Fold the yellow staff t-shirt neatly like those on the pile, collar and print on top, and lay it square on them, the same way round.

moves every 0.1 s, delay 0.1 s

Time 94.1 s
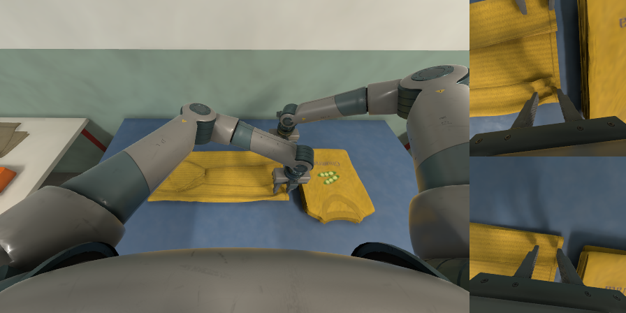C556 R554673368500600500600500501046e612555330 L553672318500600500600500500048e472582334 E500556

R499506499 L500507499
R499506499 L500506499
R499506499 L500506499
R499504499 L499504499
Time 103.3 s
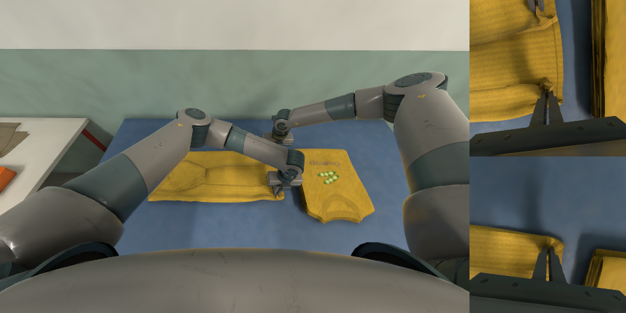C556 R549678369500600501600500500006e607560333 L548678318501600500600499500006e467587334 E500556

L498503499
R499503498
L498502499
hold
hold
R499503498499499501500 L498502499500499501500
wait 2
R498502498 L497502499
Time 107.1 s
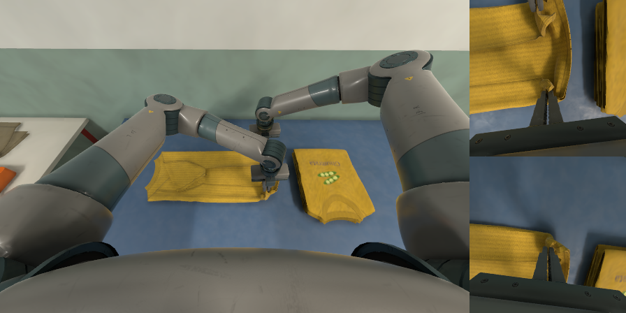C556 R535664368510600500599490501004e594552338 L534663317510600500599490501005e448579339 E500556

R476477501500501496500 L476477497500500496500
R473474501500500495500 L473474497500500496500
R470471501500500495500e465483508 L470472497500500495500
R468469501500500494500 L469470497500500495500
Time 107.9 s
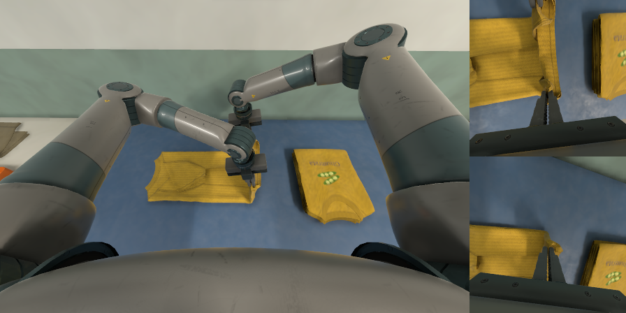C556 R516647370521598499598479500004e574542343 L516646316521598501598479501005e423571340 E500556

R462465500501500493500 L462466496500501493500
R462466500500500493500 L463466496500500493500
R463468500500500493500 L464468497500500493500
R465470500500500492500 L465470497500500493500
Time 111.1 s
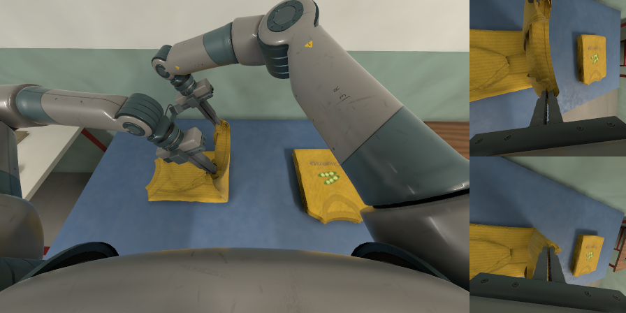C556 R483618371546589500589454500004e526532337 L482617314546589500589454501005e367554314 E500556

R507499499 L506500499500501500500 B501503502
R508499498 L507499498 B501504503
R510499498500501500500 L509499498 B501504504
R514499498 L511499498500501500500 B501505505
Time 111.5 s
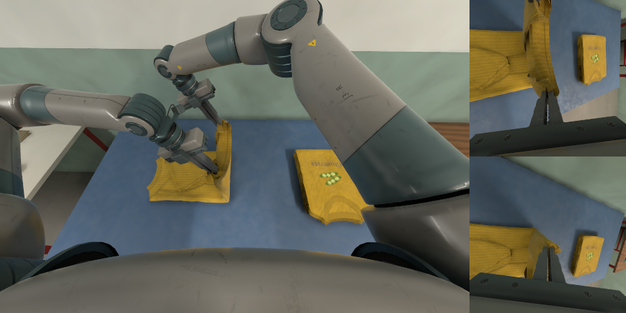C556 R484618371546589500589454500004e528531337 L484618314546589500589454500005e369554316 E500556

R516498498500502500500 L513499498 B501506505
R518499498 L515499498500502500500 B501507506
R519499497 L517499498 B501508506
R522499497500502499500 L518499497500502500500 B502509507
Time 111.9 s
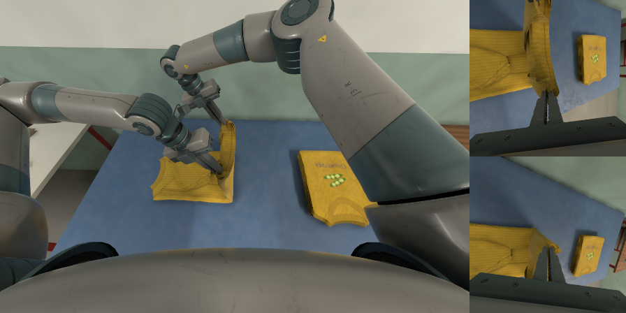C556 R489618370545589499589455498004e533530338 L488617314546589499589454499005e373554319 E500556

R524499497 L520499497500502500500 B502510508
R526499497500503500500 L521499497501502500500 B502510509
R527499496500503500500 L523499497501503500500 B502511509
R530498495500503500500 L525499496 B502512509
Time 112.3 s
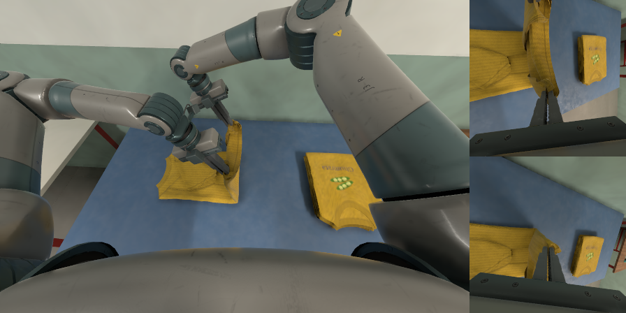C556 R496618370546589498589454496004e540529339 L494617314545589498589454497005e379555324 E500556

R531498495500503500500e525492502 L526499496500503500500 B502512510
R532499495e527493502 L526500495e528499517 B502513511
R534499495500503500500 L528499495500503500500 B502514511
R535499494499503500500 L529499494500503500500 B502514511
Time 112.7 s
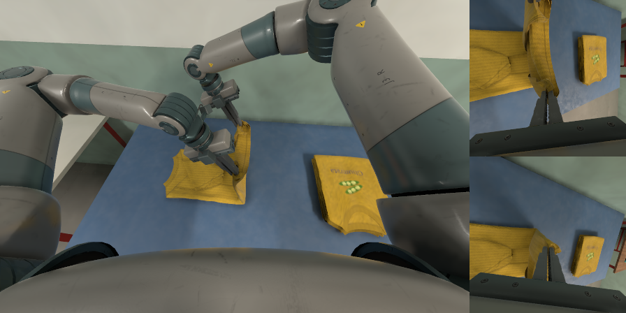C556 R506617369545589497589454494004e549526340 L502617313545589497589455494005e388555329 E500556

R536499494499503500500 L530499495500503500500 B503514512
R538499494500504500500 L532499494500503500500 B503515513
R539499493500504499500 L533499494500503500500 B503516513
R539499492500504499500 L533499493500504499500 B503516513
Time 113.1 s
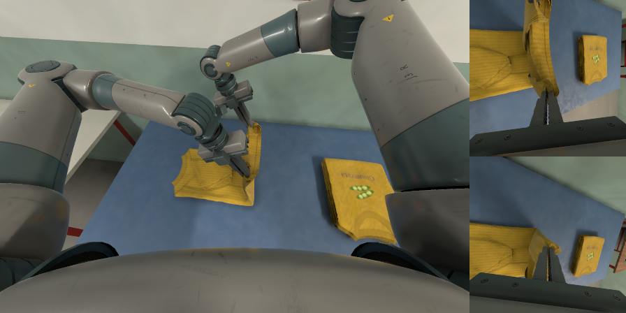C556 R517618367545589495589455491004e559524340 L511617311545589495589455491005e399555335 E500556

R540498491500503499500 L533499492500504499500 B503516513
R541499491500503500500e535495496 L533499492500504500500 B503517514
R542499491500504500500e535495495 L534499492500503500500 B503517514
R541499490500504500500e534495494 L534499491500503500500 B503517514
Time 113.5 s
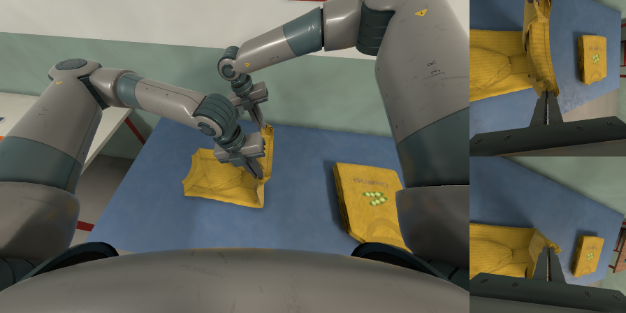C556 R530617365545589494588454487004e571522339 L522617309545589493588455487005e411556339 E500556

R541499490500504500500e536497493 L534499491500504500500 B502517514
R542499489500504500500e536497492 L534499490500504500500 B503517514
R542499488500504499500 L534499490501504499500 B503517514
R541498488499504499500 L534499490501504499500 B503517514
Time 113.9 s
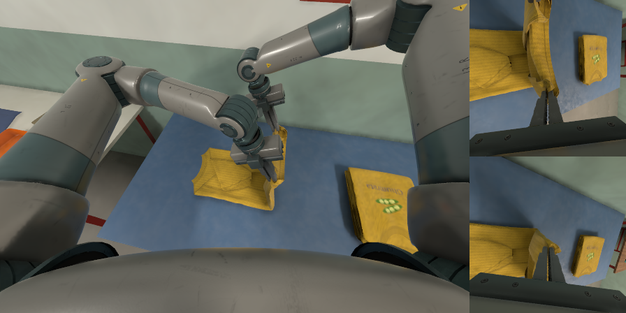C556 R544618362545589492588455483004e584520337 L533617307544589491588455484005e424556342 E500556

R540499488499504499500 L534500490500504499500 B503517514
R540498488500504500500 L533499489500504500500 B503517514
R540499487500504500500 L533499489500503500500 B503517514
R539499487e534498485 L532499488500503500500e534498500 B503517514
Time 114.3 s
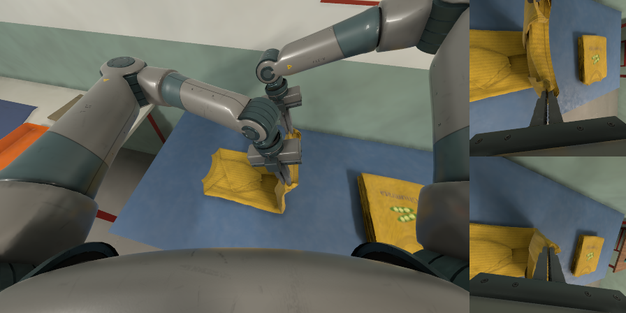C556 R557618359544589489587454480004e595519333 L544618304544589490587455480005e436557343 E500556

R538499486500503499500e532498485 L532499488500503499500 B503517513
R537499487500503499500e530498485 L531499489500503499500 B503516513
R536498486500504499500e531499484 L530499489500503499500 B503515513
R535498487500504500500e529500484 L529499489500503500500 B502515513
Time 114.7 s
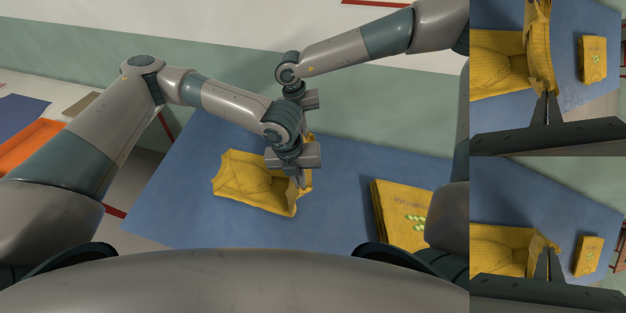C556 R569617355544589488586454477004e607518328 L554617301544589488586454477005e447556344 E500556

R535499486500504500500 L528499488500504500500 B502515512
R533498486500503499500 L527499488 B502515511
R531498486500503499500 L525498488501503499500 B503514511
R529499487 L524499489500503499500 B503513511
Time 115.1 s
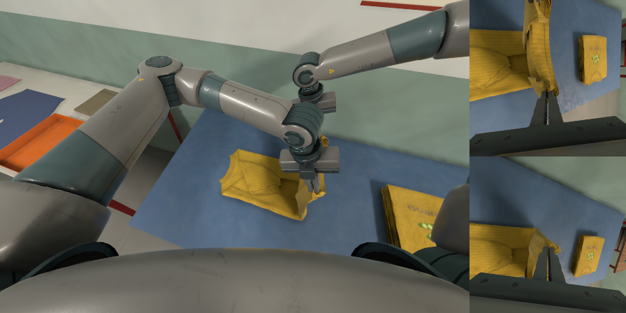C556 R581617351543589486585455473004e616518322 L563617297543589486585455474005e457556343 E500556

R528499488500503499500 L523499489500503499500 B502512511
R527499488 L522499490500503500500 B502512510
R525498488500503500500 L521499489 B502511509
R523498488 L519498490500502500500 B502510508
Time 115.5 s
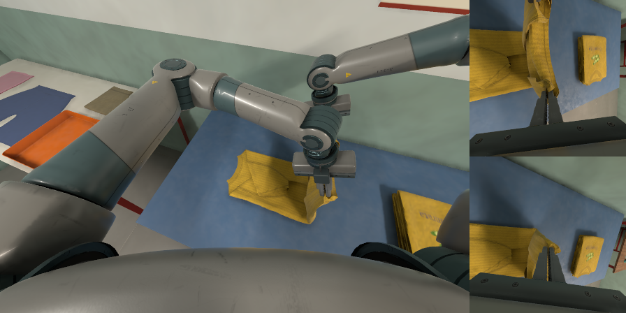C556 R590617347543589485584454471004e624518317 L571617294543589485584455471005e465556341 E500556

R522499489500502500500e516501486 L518499491500502500500 B502510508
R520499490500502499500 L516499491 B502509507
R517499491500502499500 L514499492500502499500 B501508507
R516499492 L512499493 B501507506
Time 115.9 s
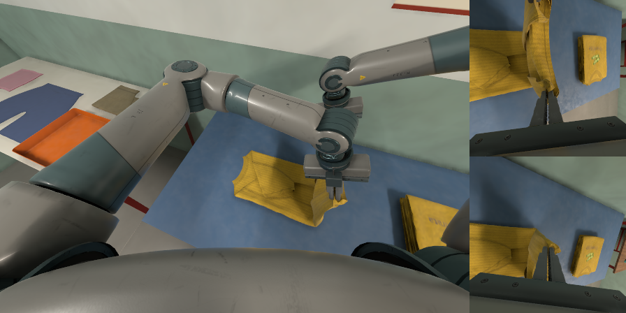C556 R597617344543589484583454469004e630519312 L577617292542589484584455469005e472557339 E500556

R514499492500502500500 L512499493 B501506505
R512498493 L510498494501501500500 B501505504
R511499494 L509499495 B501505504
R508499495 L506499496500501500500 B501504503
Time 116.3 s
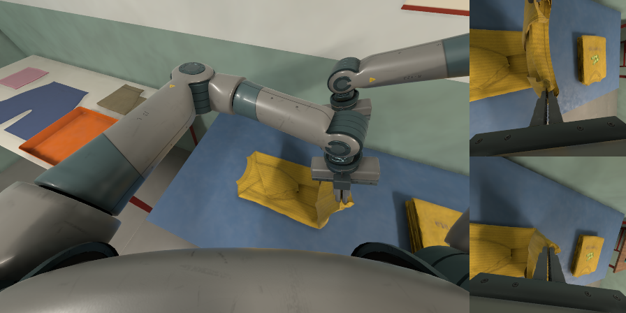C556 R602618342542589483583454467004e634519308 L581617290542589484583455468005e476557338 E500556

R506499496 L504499496500501500500 B500503502
R503498497
R502498497 L502499497 B500501501
hold
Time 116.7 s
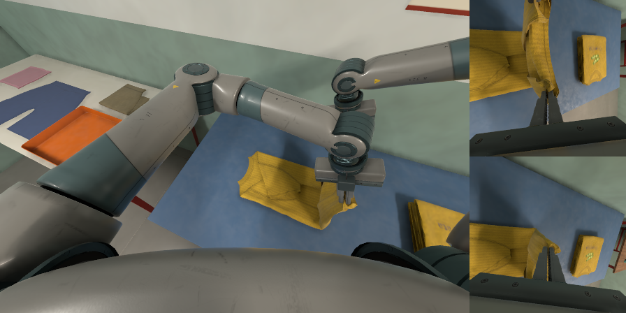C556 R604617341542589483583454467004e636520306 L583617289542589483583455467005e478557337 E500556

hold
R499499499
hold
hold
hold
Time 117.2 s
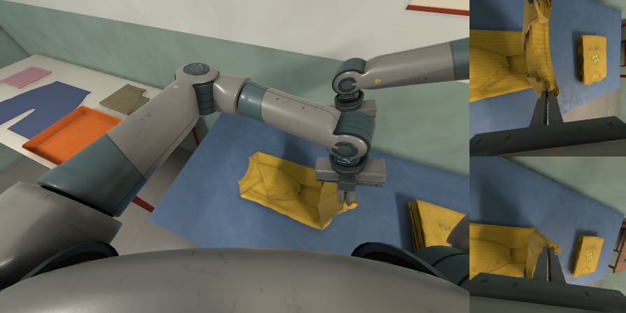C556 R604618341542589483583454467004e636520306 L583617289542589483583455467005e478557337 E500556

hold
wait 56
R495498500500500499500 L495499500500500499500
R492499501499500498500e494505509 L492499502499500498500
R488499503499500497500e492510513 L488499503499500497500
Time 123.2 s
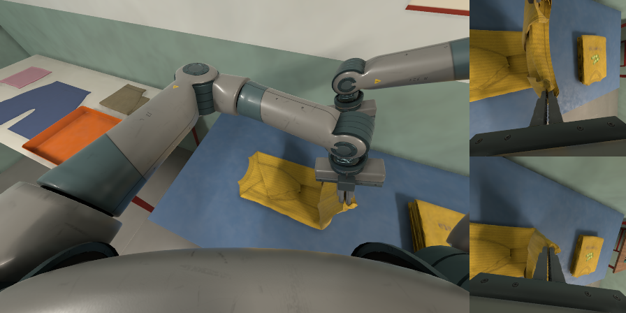C556 R604617341543589483583454467004e636520306 L583617289542589483583455467005e477557337 E500556

R486500503499501496500e489511516 L487499504499501497500
R485500504499501496500e485507518 L485500505499501496500
R484500504499501496500e482504519 L484501505498501496500
R483501504498500495500 L482502506498500496500
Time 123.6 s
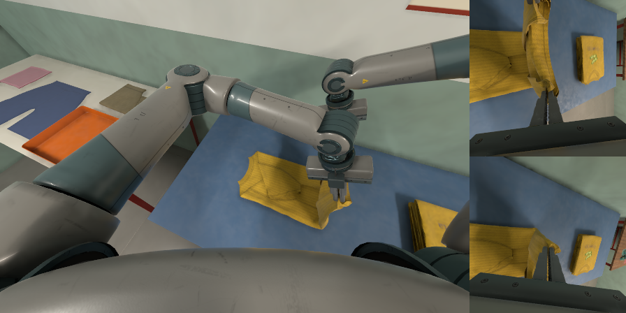C556 R600618342546587481580451467004e633522310 L579618291545587482581451467005e472559339 E500556

R480502505498501495500 L480502506498501495500
R478504506498501494500 L478503507498501494500
R476505507498501494500 L476505508497501494500
R475509508498500494500 L475509509497500494500
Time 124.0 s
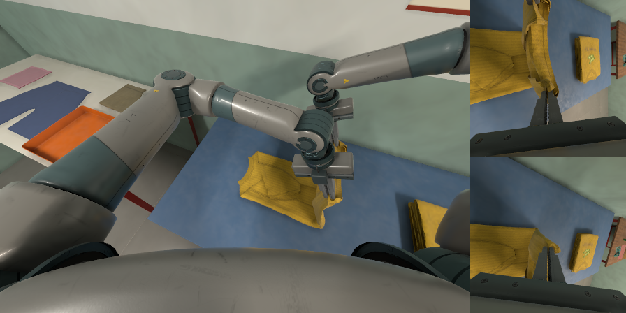C556 R594619345551584479577445468004e625523318 L573619293550584479577446467005e462563341 E500556

R474513509497500494500 L474513510497500494500
R473519509497500494500 L472519510497500494500
R472524509497500493500 L471524511497500493500
R470529510497500493500 L470529511497500493500e449532494
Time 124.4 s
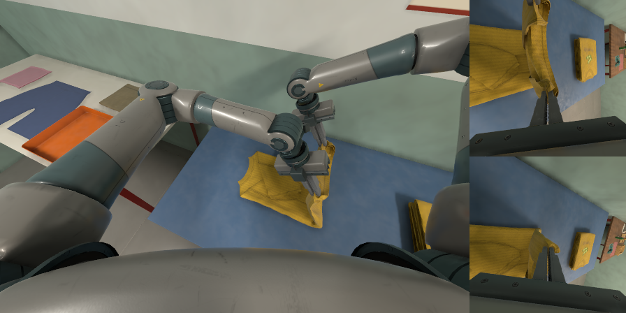C556 R586624348556579476573439469004e614526327 L565623297556580476574439469005e449570342 E500556

R469532511498500492500 L469532511497500492500e448534490
R469532511498499492500 L469533512497500492500e447532488
R469532510498499492500 L469533512497500492500e448531485
R469531510497499493500 L469532512497500492500e449529483
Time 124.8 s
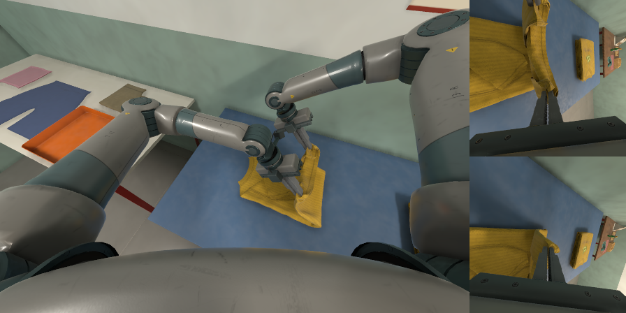C556 R577634351563573474567432472004e598535336 L555634301562573474568432472005e433581339 E500556

R469530510497500493500 L469531512497500492500e451526482
R469530510497500493500 L470530512497500493500e454523481
R471528510498500493500 L471529512497500493500e458520481
R472527508498499493500 L473528511498499493500e463519480
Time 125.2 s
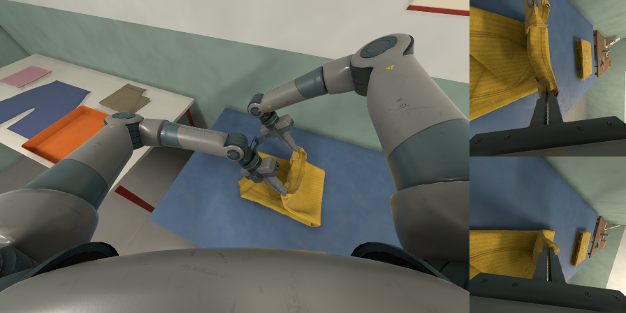C556 R567644355569567471561425474004e582546342 L546644305569567471561425474005e417590333 E500556

R474526507498499494500 L475527510498499494500
R476524507498499494500 L477524510498499494500
R478522507498500495500 L479523509498500495500
R481520506498500495500 L481520508498500495500
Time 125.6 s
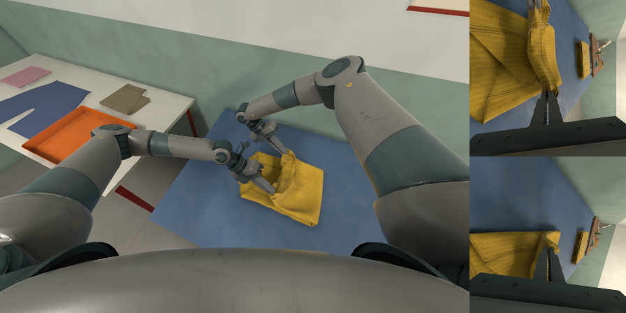C556 R559653358573561469556420477004e568557344 L538653309573561470556421477005e406596327 E500556

R483518505499500496500 L483518507498500496500
R485516504499500496500 L485516506499500496500
R487514503 L487515505499500497500
R489512502499499497500 L489513504499500497500
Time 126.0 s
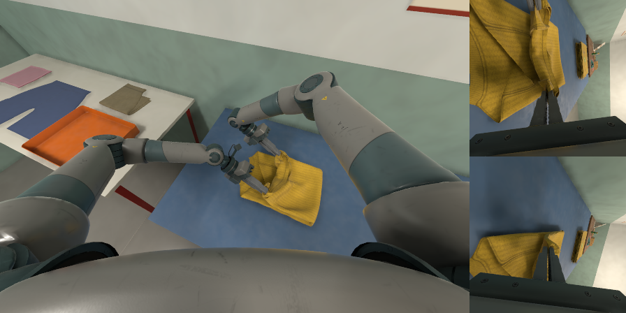C556 R553659360576556468552417478004e557566343 L532659311576556468552417478005e399601321 E500556

R491511502 L491511504
R491509502499499498500 L492510503499500498500
R493508502499500498500 L493509503
R495505500 L495506501500500498500
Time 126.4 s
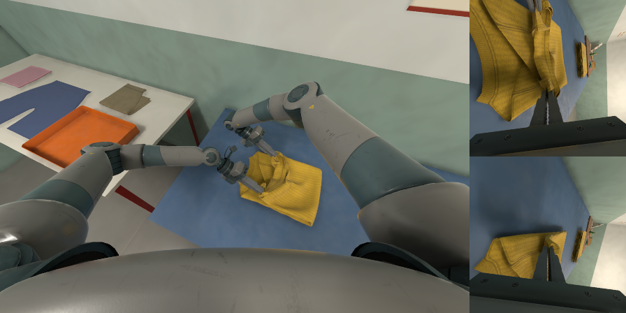C556 R550663361578554468550416479004e550572341 L529663313578554467550416479005e397605317 E500556

R498502500500500499500 L498502501500500499500
hold
hold
hold
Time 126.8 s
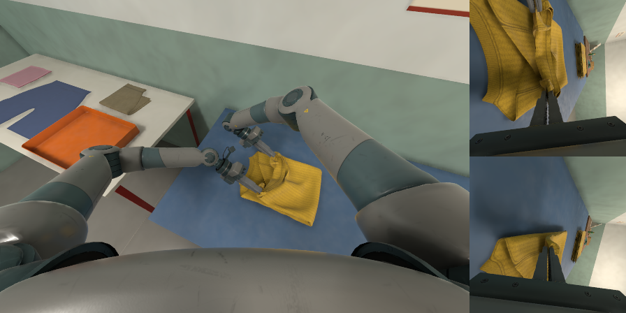C556 R549664361578553467549415480004e547575340 L528664314578553467549415479005e395607315 E500556

hold
hold
R500499498
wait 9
R500500500 L499500499
R498501500500500499500 L498501500
R496503501 L495503501
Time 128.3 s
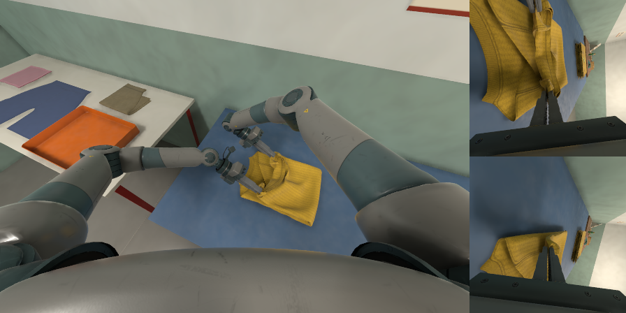C556 R549664361578553467549415479004e547575340 L528664314578553467549415479005e395607315 E500556

R494504502 L494504502500500499500
R492505503500500499500 L492505502
R490505504500500498500 L490506503500500498500
R488506503 L489506504
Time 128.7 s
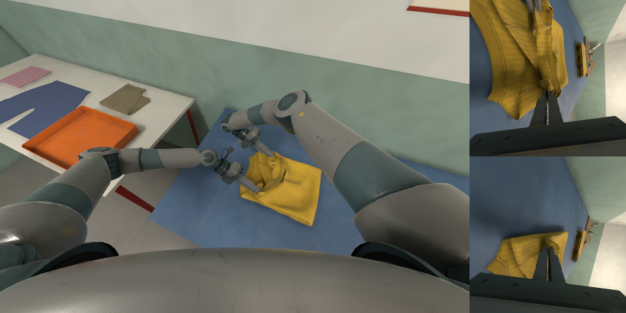C556 R547666362579552467548415480004e544577339 L526666314579552467548415480005e394608314 E500556

R488507503499500498500 L488507504499500499500
R489506503 L490506503499500499500
R491506502 L492505503
R494503502500499499500 L494504502
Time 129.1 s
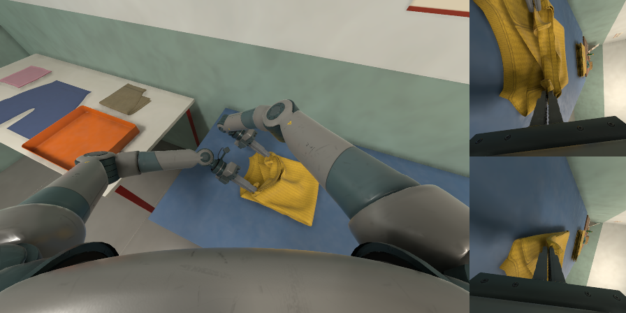C556 R543668364579550466546414480004e536583336 L523668316579551467547414480005e392610311 E500556

R496502501e488515491 L495503501
R498501500
hold
hold
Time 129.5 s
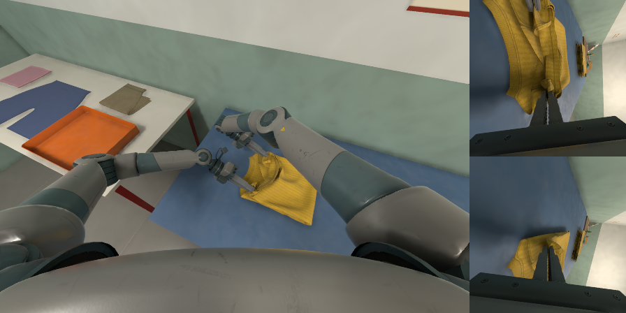C556 R541669365580550467546413481004e533587334 L521669317580550466546414480005e391611309 E500556

L501500499
hold
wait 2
R501496498500501501510 L500497500500500500509e500496503
R500494499501501503518 L499496501500499501517
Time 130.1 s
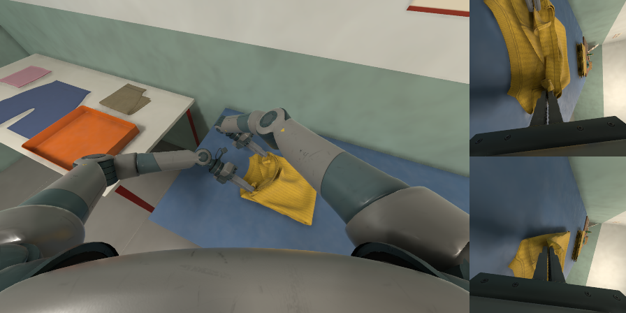C556 R541669365580550467546413481004e532587333 L521669317580550466546414480005e391611309 E500556

R498493500501501504500 L498495501501499502500
R497495500502500505520 L496496501501500503500
R494496501502500505500 L494496502502500504500
R493497502503500505500 L492498503502500505500
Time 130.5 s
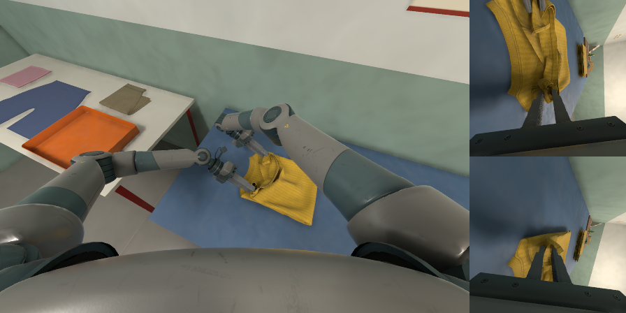C556 R540668365578553467549415480024e535584335 L520668317579552467548414480022e390608311 E500556

R492499502502500505500 L492499502502500505500
R492500502502500506500 L492499502502500505503
R491500503502500506500 L490499503502500505500
R490499503503500507500 L489500504502500506500
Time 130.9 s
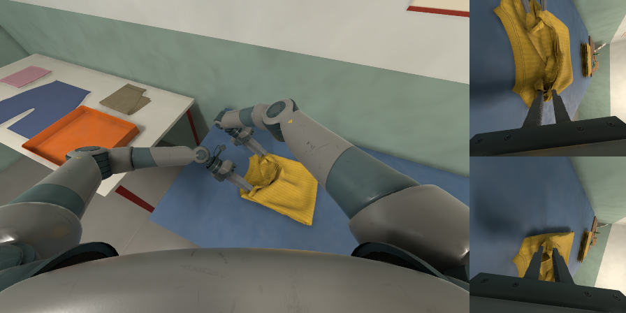C556 R537668366575558468554419478024e537581337 L517668318576556469552417479024e389605313 E500556

R488499504504500508500 L487500505503500507500
R486498504504500510500 L485499505504501508500
R485498506505500512500 L484497506505500510500
R485496506506500513500 L484495507505500512500
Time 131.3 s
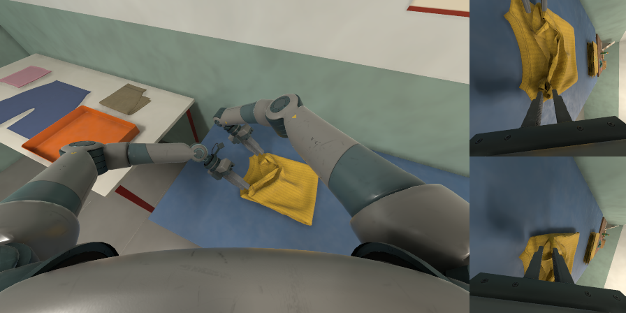C556 R533668368570565471560424475024e539578338 L513668320572563470558422476025e387600314 E500556

R484492506507500515500 L485491507506500514500
R485487506507500516500 L486487507506500516500
R487482505507500517500 L489482505507501517500e512462525
R491479503507501517500 L493479503506500517500
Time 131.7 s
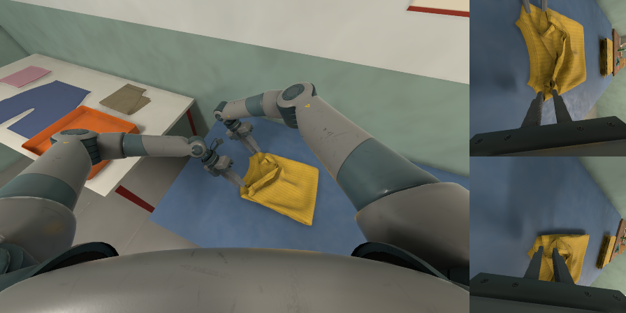C556 R528666370559577476571436470024e547571341 L507666323562574475568433472025e387591319 E500556

R495478501506501516500 L497478502506500515500
R500478499505501514500 L501479501506500514500
R503480498504500511500 L504481499505500512500
R505481498504500510500 L506483498504500510500
